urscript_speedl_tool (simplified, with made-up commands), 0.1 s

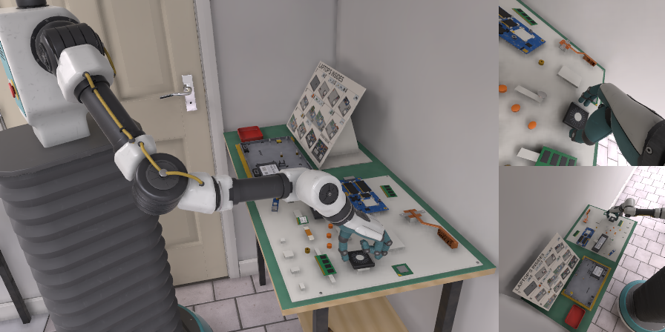R 213 614 716, 0 100 0, 99 0 12, 58, tips 15 11 124, 23 84 126, 6 83 125, -10 40 66, -22 39 59. Base. Camera 642, -3 46 89, 100 7 0

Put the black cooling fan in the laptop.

speedl(in_tool([0.000, -0.003, 0.013, 0.00, 0.00, 0.00]), a=5)
rq_move(100)
set_thumb([0.000, 0.000, 0.000])
set_index([0.000, 0.000, 0.000])
set_middle([0.000, 0.000, 0.000])
set_ring([0.000, 0.000, 0.000])
set_little([0.000, 0.000, 0.000])
set_base([0.000, 0.000, 0.00])
